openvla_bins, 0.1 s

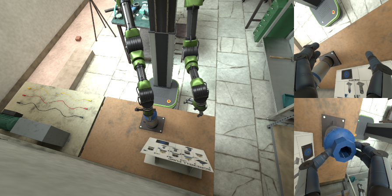R 20 100 959, 10 20 97, -3 -98 21, 51, tips 0 -34 145, 12 34 147, -12 34 147. L 324 77 977, -9 27 96, 64 75 -15, 116, tips 0 67 146, 12 -66 147, -12 -66 147. Base. Camera 1961, -10 -48 -87

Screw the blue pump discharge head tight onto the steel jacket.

128 128 128 132 145 161 73 128 128 128 128 128 128 128 127 128 128 128 128 128 128 128 234 128 128 128 128 128 128 128 128 128 128 128 128
